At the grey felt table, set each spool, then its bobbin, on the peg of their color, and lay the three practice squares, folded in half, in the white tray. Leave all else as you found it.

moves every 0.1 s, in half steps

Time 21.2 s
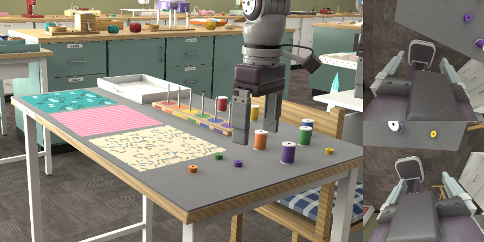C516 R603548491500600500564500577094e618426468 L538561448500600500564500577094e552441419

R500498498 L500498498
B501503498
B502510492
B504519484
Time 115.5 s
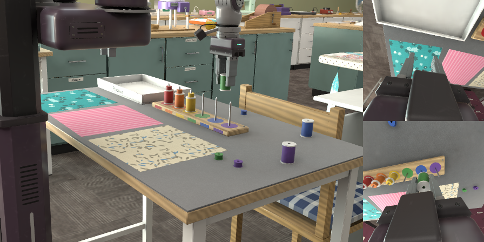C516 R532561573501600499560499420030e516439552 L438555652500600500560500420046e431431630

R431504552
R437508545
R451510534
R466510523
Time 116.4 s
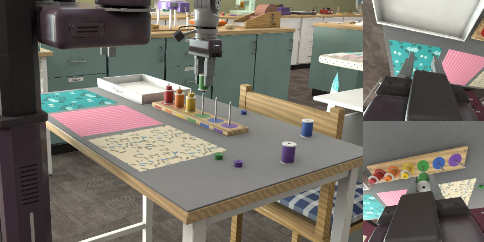C516 R519564583500600500560500420030e506441561 L438555652500600500560500420046e431431630

hold
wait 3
R499502496
R500506498
R500508498
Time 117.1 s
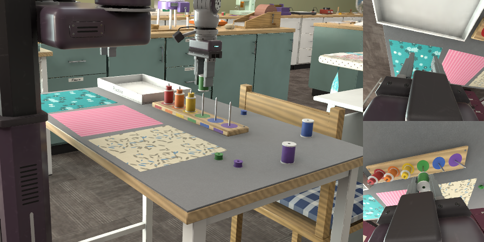C516 R519564583500600500560500420030e507442561 L438555652500600500560500420046e431431630

R500508498
R500510498
R498510498
R498510498
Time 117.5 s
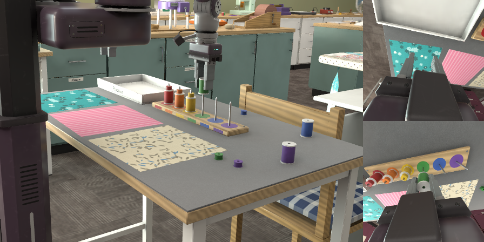C516 R519567583500600500560500420030e507444562 L438555652500600500560500420046e431431630

R498510498
R501510496
R501510496
R498510498
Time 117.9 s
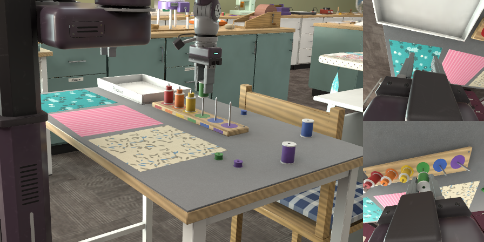C516 R520569583500600500560500420030e508446563 L438555652500600500560500420046e431431630

R498510498
R500508498
R500508498
R500510498
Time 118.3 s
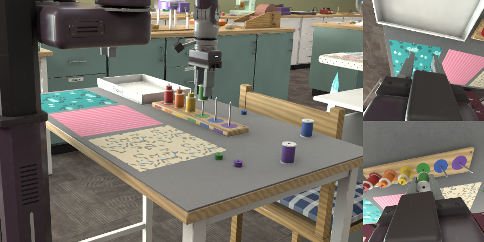C516 R520571583500600500560500420030e508448564 L438555652500600500560500420046e431431630

R498510498
R499510496
R499510496
R500510498
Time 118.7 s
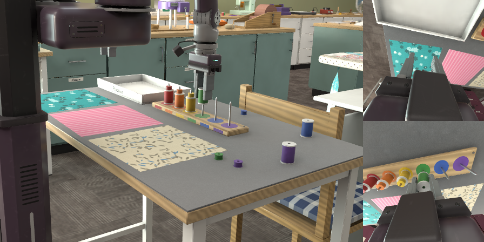C516 R519574583500600500560500420030e509450565 L438555652500600500560500420046e431431630

R500510498
R500510498
R498510498
R498508498
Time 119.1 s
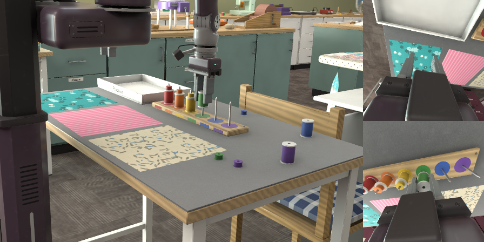C516 R520577583500600500560500420030e509453566 L438555652500600500560500420046e431431630

R500508498
R500510498
R498510498
R498510498
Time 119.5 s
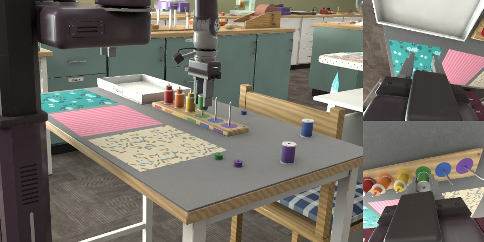C516 R519579583500600500560500420030e510455566 L438555652500600500560500420046e431431630

R500510498
R500510498
R499510496
R499510496
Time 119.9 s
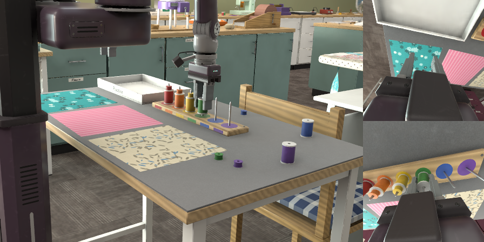C516 R519582583500600500560500420030e510457567 L438555652500600500560500420046e431431630

R500508498
R500506498
hold
hold
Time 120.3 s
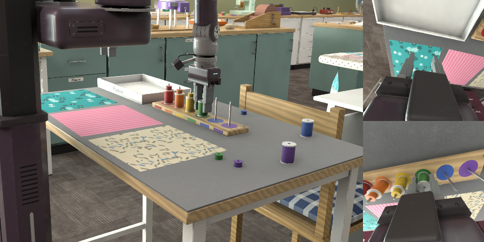C516 R520583583500600500560500420030e510459567 L438555652500600500560500420046e431431630

R498498498
hold
R498498498500500500510
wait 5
R500492498
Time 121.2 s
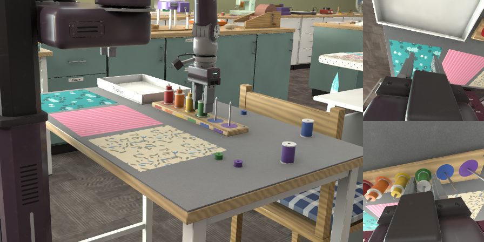C516 R519583583500600500560500420040e510459567 L438555652500600500560500420046e431431630

R500478498
R500460498
R500440498
R500428490
